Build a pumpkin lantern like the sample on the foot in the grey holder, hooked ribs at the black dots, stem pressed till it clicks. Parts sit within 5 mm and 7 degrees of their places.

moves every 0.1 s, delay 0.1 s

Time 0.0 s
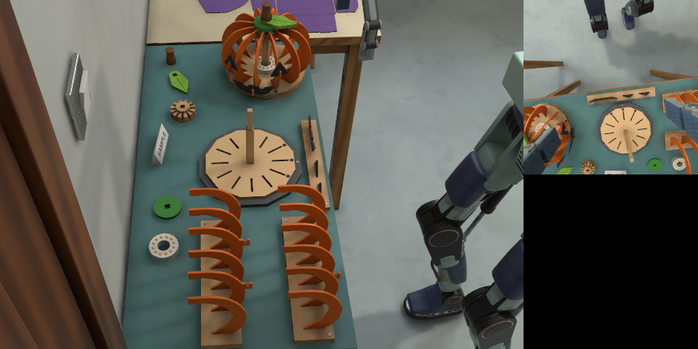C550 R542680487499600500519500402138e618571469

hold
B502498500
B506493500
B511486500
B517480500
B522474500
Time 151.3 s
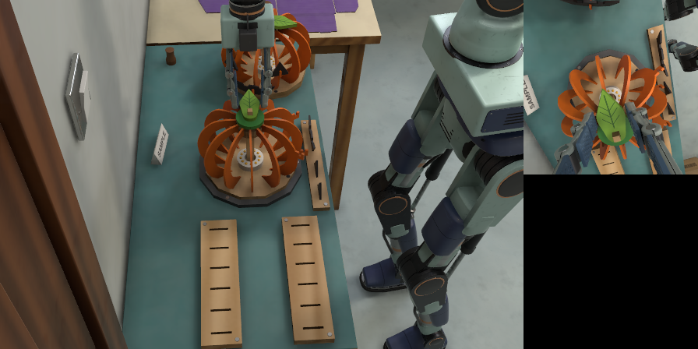C550 R494717485501599484600499504050e554585503

hold
hold
R500498500
R500486500
R498475503500502500500
R489481517501510500500
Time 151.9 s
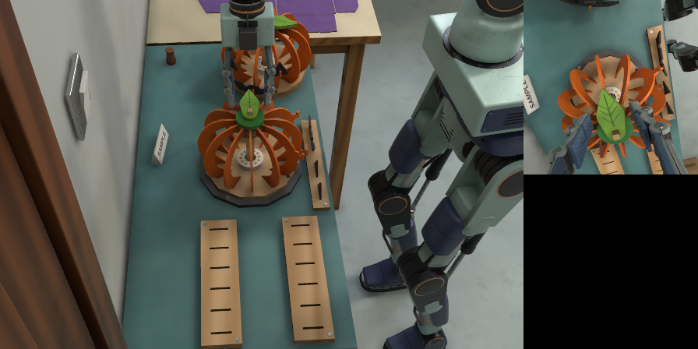C550 R494715485501599485600499504057e555584503

R478496534502519499488
R470510546502526498500
R467516552502530499500
R466518554502531500500
R466518553502531501500
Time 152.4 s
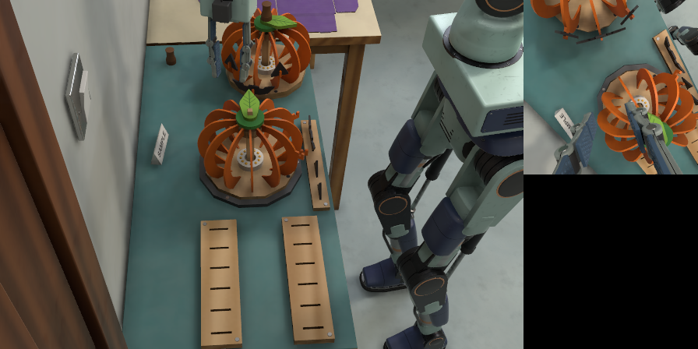C550 R483713503498599487594498467045e551587507

R466519554502531501500e475526508
R466519553502531501500e475528508
R466519553502531502500
R466519553501531502500
R467520553501531503500
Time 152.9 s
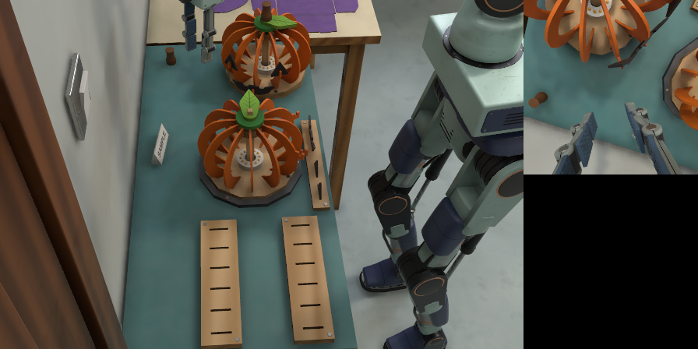C550 R465723532492599493561499420045e537603513

R466521553500531503500
R469521547500527503500
R473522541500524503500
R482521528500516503500
R491517514500508503500
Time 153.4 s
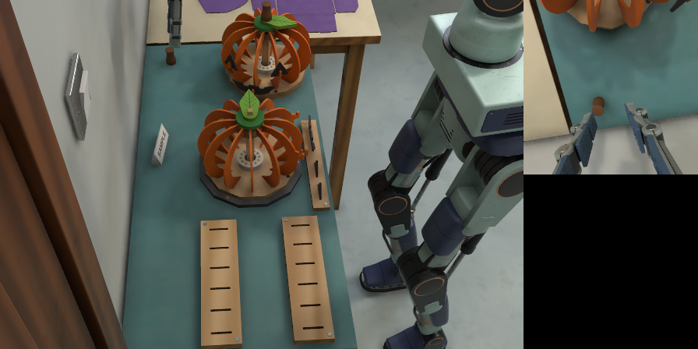C550 R447736561486599498509499400045e525629525

R497510505501503502500
R498504500
R499502499
hold
hold
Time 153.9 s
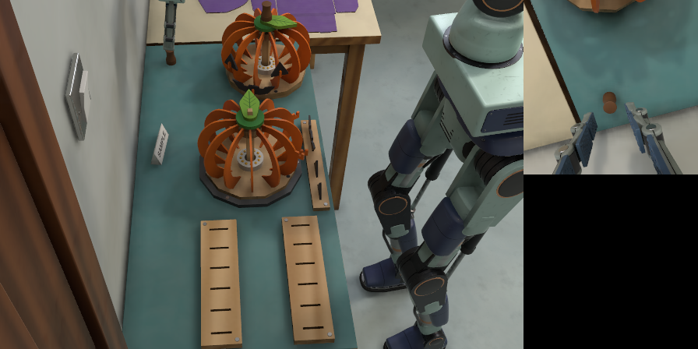C550 R446740563484599499504500400045e525631525

hold
R499510500
R499521500
R499526500
R499524501
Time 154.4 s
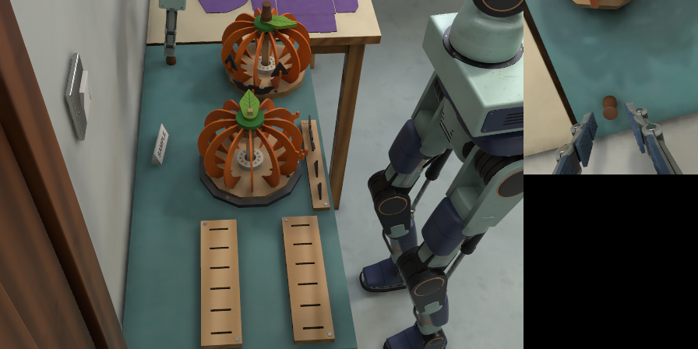C550 R445746563485599499505500400045e524634526

R500521500
R501518500
R500510500
hold
hold
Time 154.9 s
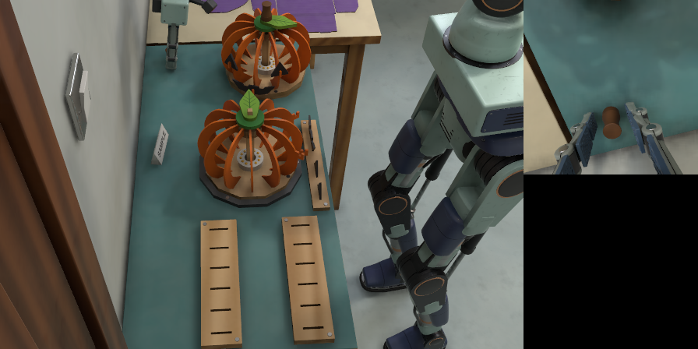C550 R445754563484599499505500400045e523641527

R500500500500500500462
hold
hold
hold
hold
